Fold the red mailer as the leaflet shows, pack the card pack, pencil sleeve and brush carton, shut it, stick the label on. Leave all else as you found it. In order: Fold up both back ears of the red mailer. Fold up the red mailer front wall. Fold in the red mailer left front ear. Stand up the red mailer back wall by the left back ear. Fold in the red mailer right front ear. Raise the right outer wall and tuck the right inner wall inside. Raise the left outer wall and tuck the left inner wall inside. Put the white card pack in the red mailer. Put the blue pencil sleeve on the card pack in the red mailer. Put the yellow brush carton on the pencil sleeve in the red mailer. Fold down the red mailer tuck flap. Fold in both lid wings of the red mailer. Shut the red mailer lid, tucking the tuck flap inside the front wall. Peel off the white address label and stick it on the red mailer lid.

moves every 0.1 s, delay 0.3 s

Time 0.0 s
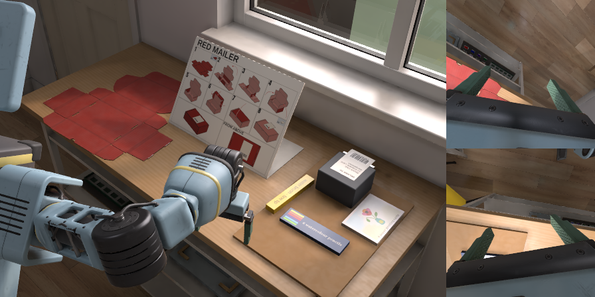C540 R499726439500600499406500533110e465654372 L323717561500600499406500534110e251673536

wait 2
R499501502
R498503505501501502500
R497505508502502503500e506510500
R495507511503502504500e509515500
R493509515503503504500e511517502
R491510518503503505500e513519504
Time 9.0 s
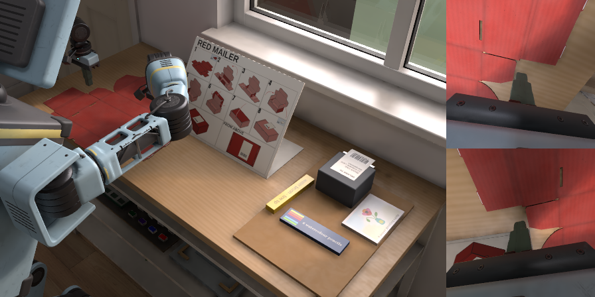C540 R452750578499600501422498562000e468688502 L379750637501600499422502562000e316690592

hold
R499508500
hold
hold
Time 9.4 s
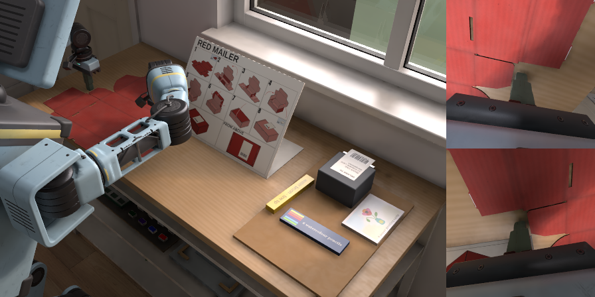C540 R452756578499600502422498562000e468691502 L379754637502600499422502563000e316693592

R498506501 L501506499
R496504502 L503504498
R493504504 L506504495e503496500
R491504506 L508503493e503497500
R492504506 L508501494498500498500
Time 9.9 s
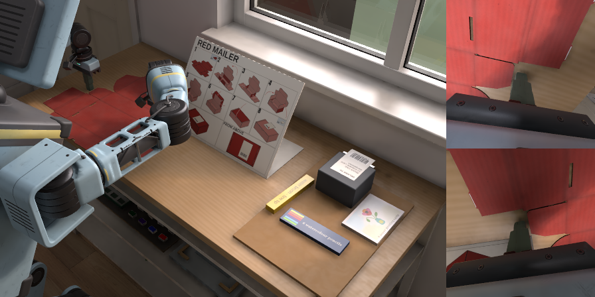C540 R452756578499600501422499562000e468691503 L379754637501600499422501563000e316693592

L505498497497500496500
L504492498495500494500
L505487497494501492500
L507485495493500491500
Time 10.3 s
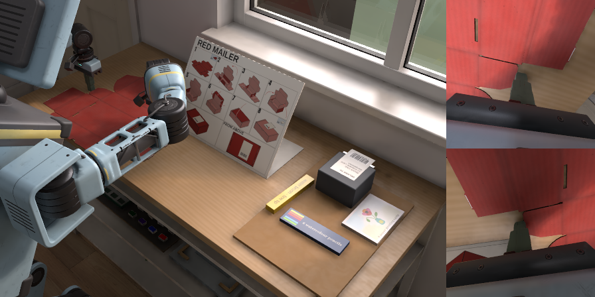C540 R451756579500600500422500562000e466691504 L380754636502600498422502562000e317692592

L510484493493500492500
L512484491495501494500
L515485489497501496500
L520488485
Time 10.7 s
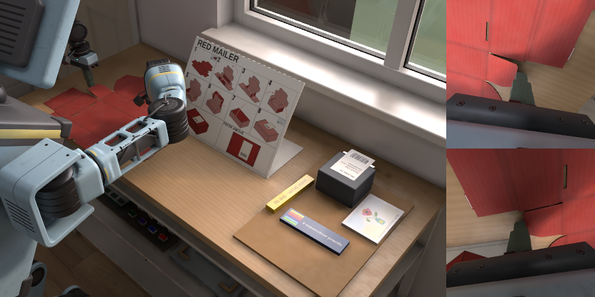C540 R451756579500600500422500562000e466691504 L381749635512599491422515561000e315691592

L525492481
L523495482499500499500
L521499484498500498500
L520505485498500498500e508501498
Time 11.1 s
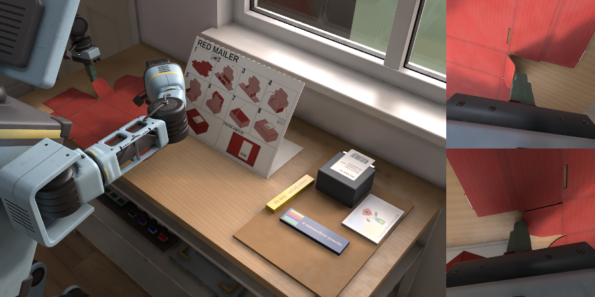C540 R451756579500600501422499562000e466691504 L387743630516598487424520561000e315690592

L519510486498500498500e508502498
L516514488498500497500
L513519490497500496500
L509525493497500496500
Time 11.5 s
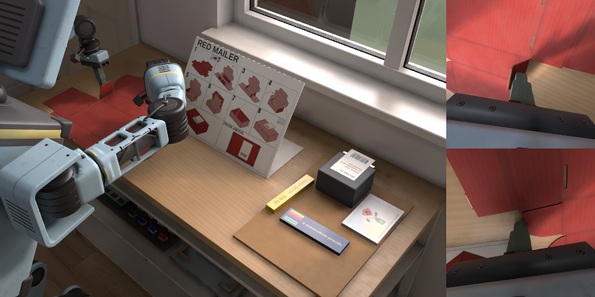C540 R450756579499600501422499562000e466691504 L396743623518597485424523561000e320690591

L506529495497500497500
R495504504 L503520498
R493503505
R492501506502500503500
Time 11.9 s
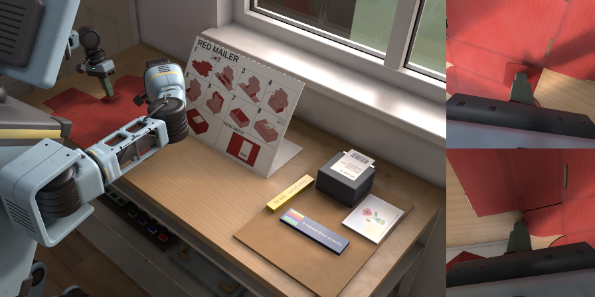C540 R450756579499600501422499562000e466691504 L401752619523596481426529560000e321694591

R492497505503499505500
R492492505505499507500
R492487506506499508500
R490484507507499509500 L502511499
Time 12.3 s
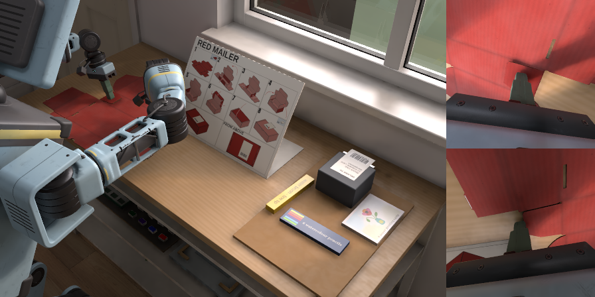C540 R450756580499600502422498563000e466691504 L401752619524595481426530560000e322696591

R488484509507499509500
R483484513505499507500e499494500
R479485516504500505500
R475489519
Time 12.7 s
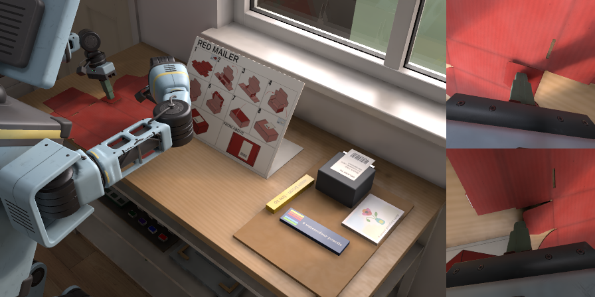C540 R449750580490599509422486562000e470691501 L401752619524595481426530560000e322696591

R476494520
R479495519501500502500
R480499518
R481505517502500502500
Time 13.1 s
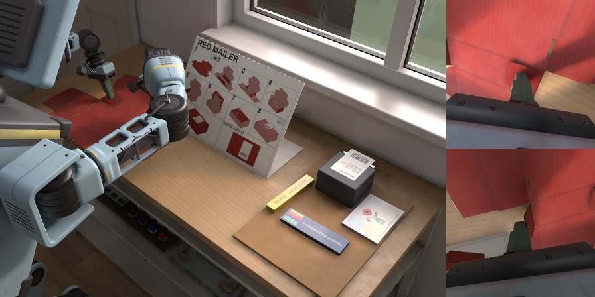C540 R440744587484598513423480561000e465688505 L401752619524595481426531560000e322696591

R482510516502499502500
R485515514502500503500
R487519512502500504500
R491521509503500504500e496510502
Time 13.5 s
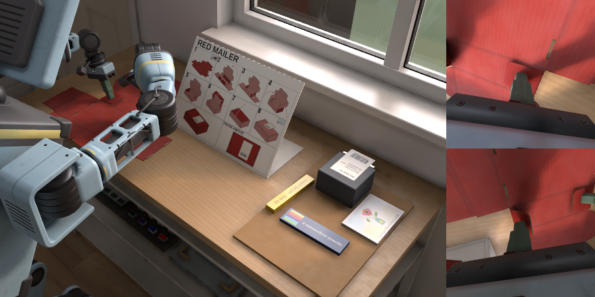C540 R431745594482597515424476560000e458690511 L401752619524595481426531560000e322696591

R494522507503500503500
R498514504502500502500
hold
hold
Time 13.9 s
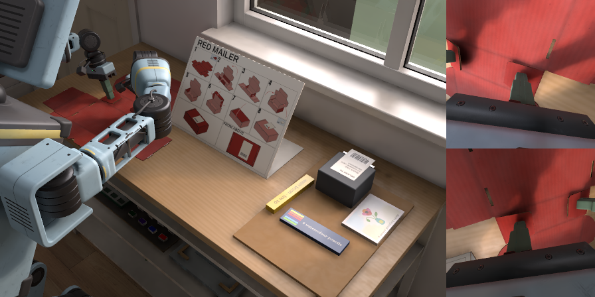C540 R427753598477595519425470559000e455695512 L401752619524595481426531560000e322696591

R500495500498500498500 L500494497502505501500
R498485498497500497510 L496477495505511502500
R495475494497500495508 L490468488508518501500e486479504
R492474491498500493517 L484471481509524500500e478480504
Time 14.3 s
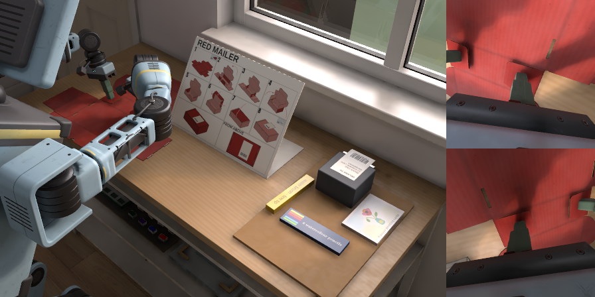C540 R427753598476595519425469559000e455695512 L401752619523595481426530560000e322696591

R490483490498500493500 L482483476509528500500
R490493490499501494514 L481493475508529499500
R490500490500501494500 L481498473508529499500
R489502490500500494511 L481499473508528499500
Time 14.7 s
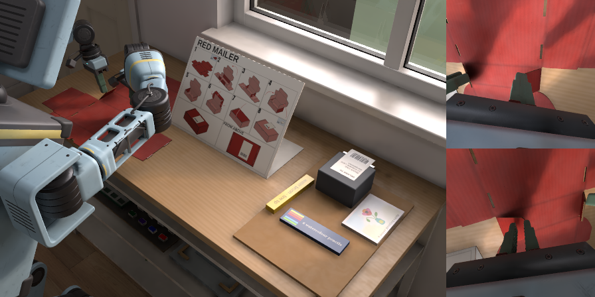C540 R424744595484598515423478560017e455689513 L396741612517598487447521582000e316689592

R488503490500500494500 L481499472508529499500e478497500
R489505491500501493512e497492501 L479500470507529500500e478495499
R489508493500501492500 L476503464505528501500e478496498
R488511495500501491508 L473505458504528503500
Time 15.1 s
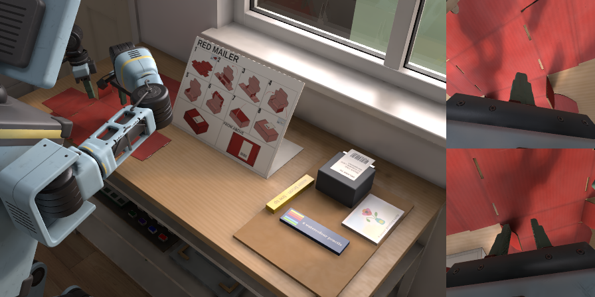C540 R420743591493599515422485561040e456686512 L388740601515599492487509599000e305688592

R488518496500501491500 L471508454504528504500
R490524497499501492500 L470510454503528504500
R494524499499500495500 L474508459502524504500
R498522500 L478506466502519504500
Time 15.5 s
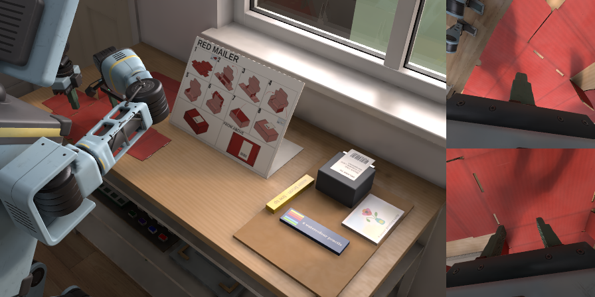C540 R414749587507599516422496562060e451684514 L376742582509600496534501594000e293687591

R501515500 L485504477501513503500e496499500
R501517500 L491504487500508502500e499498500
L497502495500504501500
R501517499499500500500
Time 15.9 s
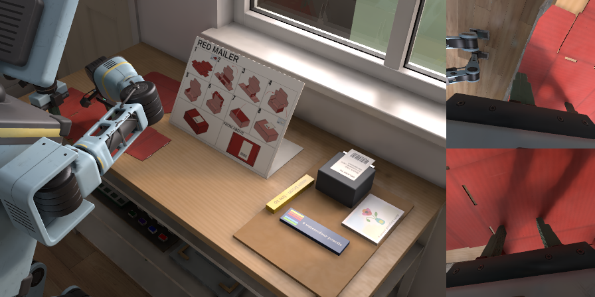C540 R412754587511598516422499562059e449686516 L366744568504600498559500581000e290688591

L501501502
hold
hold
hold
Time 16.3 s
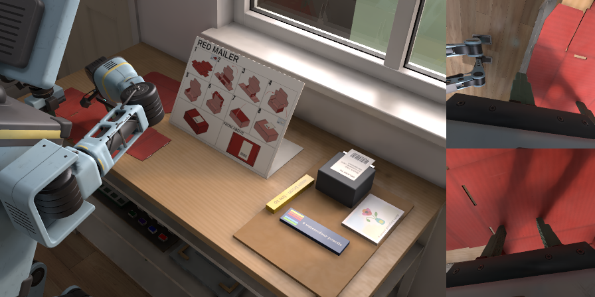C540 R412754587512598516421499562059e449687516 L365745566503600498563500578000e290687591

L501501502
L501501503
hold
L501501502
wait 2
L501506501
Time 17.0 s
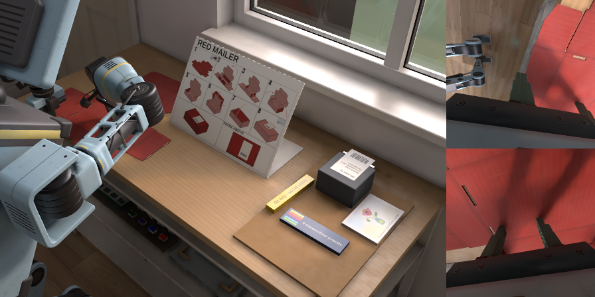C540 R412754587512598516421499562059e449687516 L365745566503600498563500578000e290687591

L501512501
L501518500
L500522500
L501520500
L501514502
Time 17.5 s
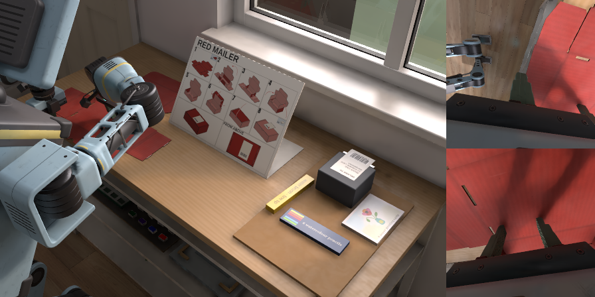C540 R412754587512598516421499562059e449687516 L365748566503600498563500578000e290689591

L504508506
L507503510
L507498508
L505495506
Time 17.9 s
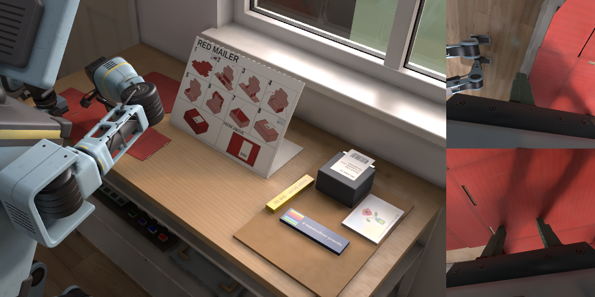C540 R412754587512598516421499562059e449687516 L366755566503600498563500578000e291693591

L505492506502500498500
L506490506504500497500
L507487507505500495500e499490499
R501517499 L506485506506500495500
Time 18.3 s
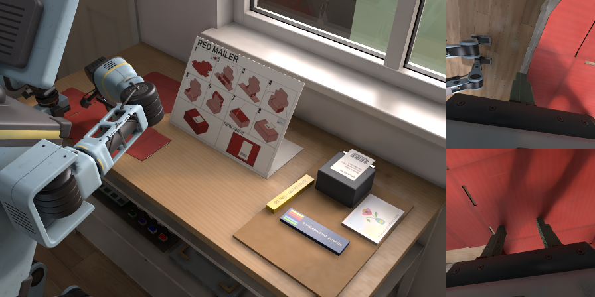C540 R412754587512598516422499562059e449687516 L366754567502600497563501578000e292693591

L501484499505499495500
L495486492503499496512
L496491495
L502498503500500499531
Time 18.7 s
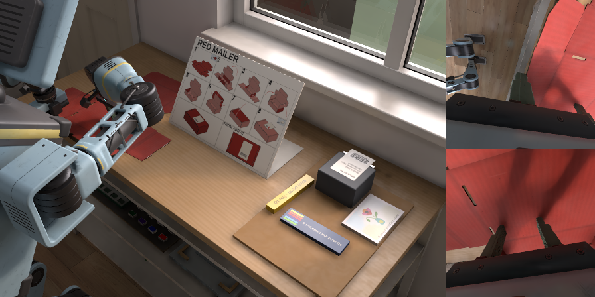C540 R412754587512598516422499562059e449687516 L367749568506600504563493577000e291690591

L507501509500500499500
L509501510500500498524
L509501511500500498500
L509502512500501498519
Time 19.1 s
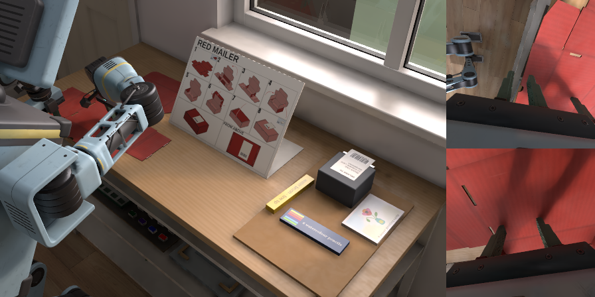C540 R412754587512598516422499562059e449687516 L366746567510599506562490578031e288688591

L510507511501501498500
L509513510501500498500
L506518508
L504520506501500499500
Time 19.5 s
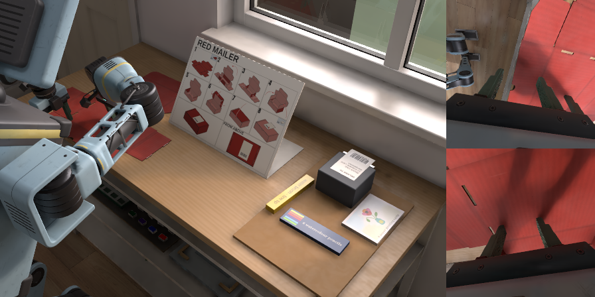C540 R412754587512598516422499562059e449687516 L370746571513599506562487577064e289689591

L504513506502500499500e500503501
L506503508502500498500e502499500
L505494507502499498500e500496500
L503489505503499497500e499494499
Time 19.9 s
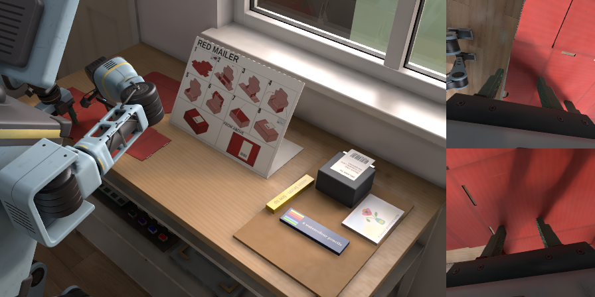C540 R412754587512598516422499562059e449687516 L372753573514599507562485577064e290692591

L505484507502500496500
L506480509501500496500
L508479514499500496500
L509480519497500495500
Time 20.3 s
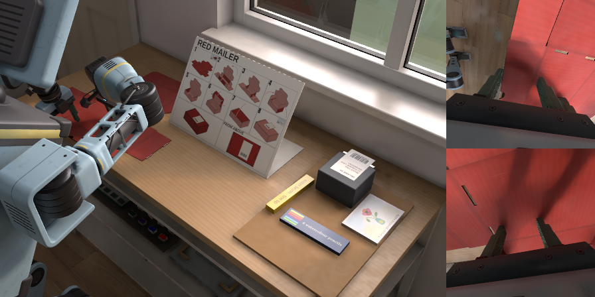C540 R412754587512598516422499562059e449687516 L374750575518598511561480577065e290691591

L510483526495501494500
L510488530494501494500
L510494532493500496500
L510499532494500498500
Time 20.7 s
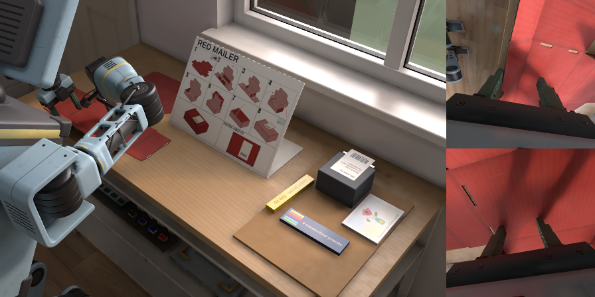C540 R412754587512598516422499563059e449687516 L376742580524597507560479577065e288688591

L510504531495501500500
L509509529495501503500e515501503
L509514525495501504500e518502503
L509518521495501504500e520505503
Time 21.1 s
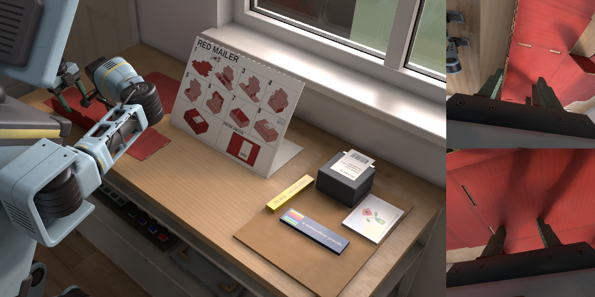C540 R412754587512598516422499563059e449687516 L380739592528596497560485578065e287689590

L508522516496501504500
L507525512497500503500
L505532510499500502500
L504538509500500501500
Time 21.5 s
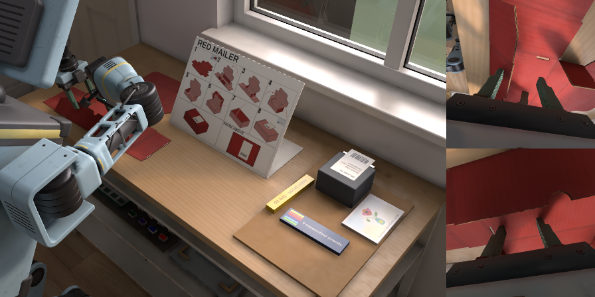C540 R412754587512598516422499563059e449687516 L384744600523597489562495578065e295691592

L503537508
hold
R502503504499500500500 L502503504500500500500
hold
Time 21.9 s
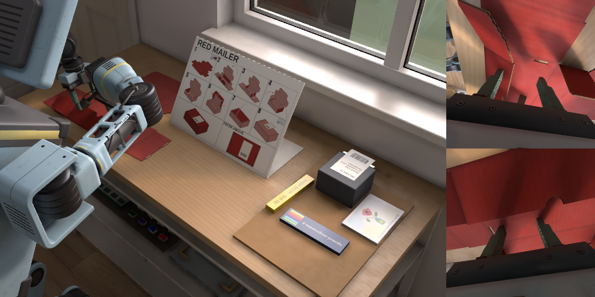C540 R412754587512598517422499563059e449687516 L385747601519597483563502578066e300693592

hold
hold
hold
hold
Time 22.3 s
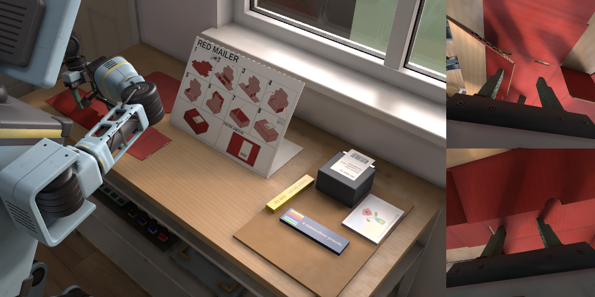C540 R413754588512598517422499563059e449687516 L386747603517597481563504578064e302693592

R500507500 L497497499505501498500
R500510500 L493489496510502498500
R500513500 L485484487513502499500
R500516500 L478484480513500500500e470484496
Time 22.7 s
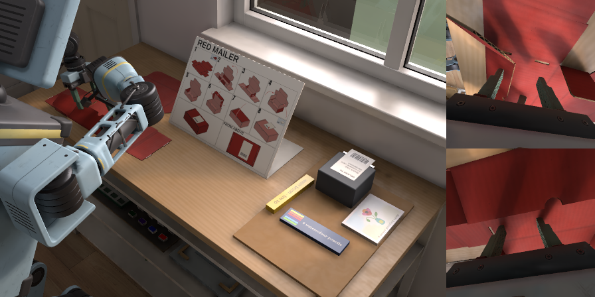C540 R413754588513598517422499563060e448687516 L386747602518597483563502578064e301693592

L470495481510497502500
L466506488506493504500
L468512500502486505500
L472510511500479504500
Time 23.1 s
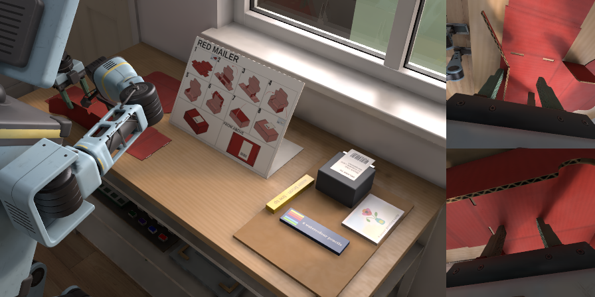C540 R413754588513598517422499563060e448687516 L378740596520598501563487576064e292689591

L474510515499476504500
L475509517498476504500
L477506524498478503500
L483502530498480500500
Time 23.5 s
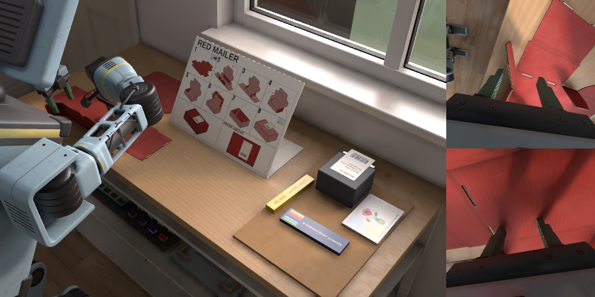C540 R413754588513598517422499563060e448687516 L365744596512599508544487589064e281688589

L495500530498480500500e502497501
L507500526497481500500e514497505
L516499521497481501500e522498507
L519499516496481501500e526497507
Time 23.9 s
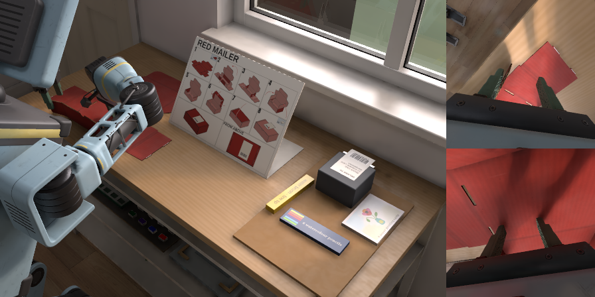C540 R413754588513598517422499563060e448687516 L356746606507599508514491599064e276689587

L522500509496481502500
L523501501496481502497
R500516500 L522501492497482502500
L521501485498482501500
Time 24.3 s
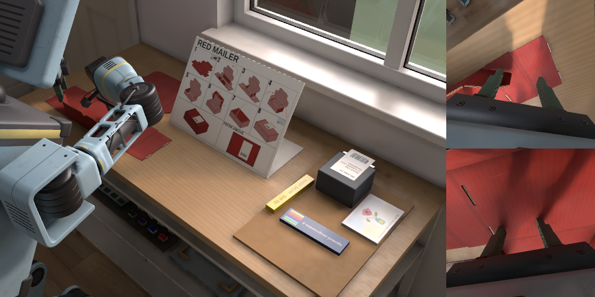C540 R413754588513598517422499563060e448687516 L362745614504600505485496599064e284688590

L523501482498481500500
L523502481499481500496
L514503477499482500500
L502504474499483500500e498498500
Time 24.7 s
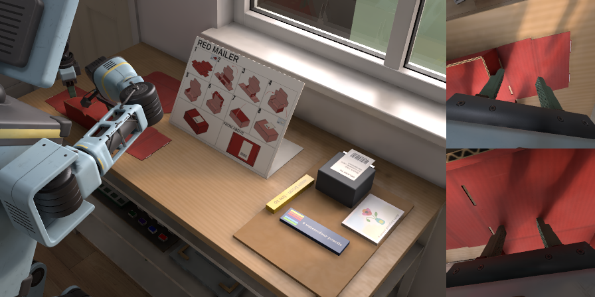C540 R413754588513598517422499563060e448687516 L371745609500600501459499591061e295688592

L494504476500484500500
L492503480500486500500
L495502488499492500500
L499501498499497500497
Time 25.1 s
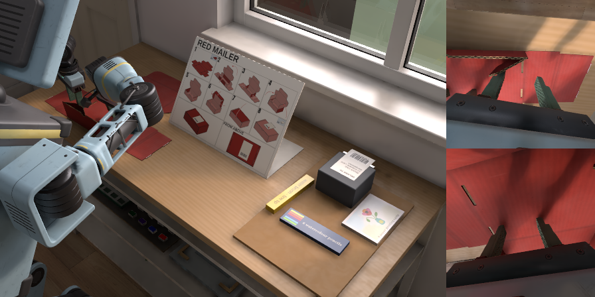C540 R413754588513598517422499563060e448687516 L375746597500600501434499575057e298688592

L505500511499498500500
L510500522499497500494
L517499533499496500500
L523497541499496501491e531498501
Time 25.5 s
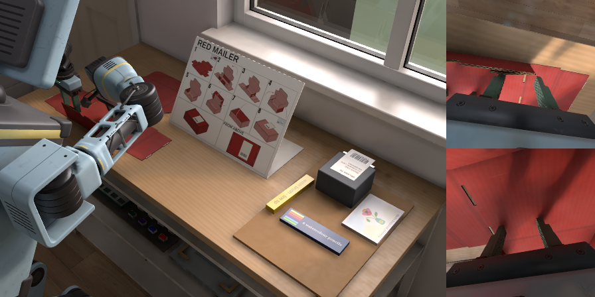C540 R413754588513598517422499563060e448687516 L374746594500600501428499570054e296688592

L528496543499497502500e538497499
L530497542499499502489e546498497
L529498538499500501500e547499495
L528499534499500501496e548499491
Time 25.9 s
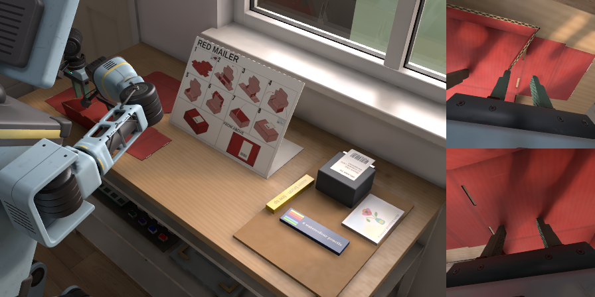C540 R413754588513598517422499563060e448687516 L382744609499600499425500566039e305688592

L522499527
L516500519
L509501512
hold
